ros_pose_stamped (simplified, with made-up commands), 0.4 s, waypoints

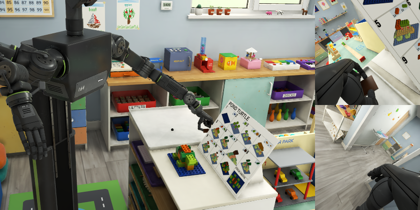R 278 -440 420, -1 0 -100, 92 -39 -1, 81, tips 13 -10 103, 18 89 104, 3 90 105, -11 90 102, -24 88 86. L 428 575 56, 14 -21 -97, -87 -49 -1, 17, tips 14 -19 91, 14 -58 92, 5 -38 52, -8 -36 47, -18 -35 43. Base. Camera 926 -1015 910, -41 82 -40, 88 47 5
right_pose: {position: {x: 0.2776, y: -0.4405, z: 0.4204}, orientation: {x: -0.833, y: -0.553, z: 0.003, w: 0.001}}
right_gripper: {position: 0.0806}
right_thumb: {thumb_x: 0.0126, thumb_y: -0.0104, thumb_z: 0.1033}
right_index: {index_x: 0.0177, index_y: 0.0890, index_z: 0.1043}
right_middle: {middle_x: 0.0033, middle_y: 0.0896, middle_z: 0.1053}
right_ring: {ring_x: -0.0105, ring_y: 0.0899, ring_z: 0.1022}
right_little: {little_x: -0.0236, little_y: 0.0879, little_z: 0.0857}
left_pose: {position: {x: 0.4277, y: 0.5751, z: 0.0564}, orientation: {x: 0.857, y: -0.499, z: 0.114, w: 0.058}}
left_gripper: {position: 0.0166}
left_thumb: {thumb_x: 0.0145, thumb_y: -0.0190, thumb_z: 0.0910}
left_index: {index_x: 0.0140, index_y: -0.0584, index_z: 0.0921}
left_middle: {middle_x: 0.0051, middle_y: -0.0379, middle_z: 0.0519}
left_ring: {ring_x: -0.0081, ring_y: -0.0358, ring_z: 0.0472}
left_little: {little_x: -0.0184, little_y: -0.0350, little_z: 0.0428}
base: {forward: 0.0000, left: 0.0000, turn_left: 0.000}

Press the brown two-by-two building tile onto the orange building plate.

right_pose: {position: {x: 0.2770, y: -0.4403, z: 0.4206}, orientation: {x: -0.833, y: -0.553, z: 0.003, w: 0.001}}
right_thumb: {thumb_x: 0.0125, thumb_y: -0.0103, thumb_z: 0.1033}
left_pose: {position: {x: 0.3817, y: 0.5054, z: 0.0968}, orientation: {x: 0.863, y: -0.487, z: 0.119, w: 0.063}}
left_gripper: {position: 0.0011}
left_thumb: {thumb_x: 0.0145, thumb_y: -0.0300, thumb_z: 0.0869}
left_index: {index_x: 0.0160, index_y: -0.0464, index_z: 0.0870}
left_middle: {middle_x: 0.0051, middle_y: -0.0379, middle_z: 0.0529}
left_ring: {ring_x: -0.0082, ring_y: -0.0359, ring_z: 0.0471}
left_little: {little_x: -0.0182, little_y: -0.0351, little_z: 0.0428}
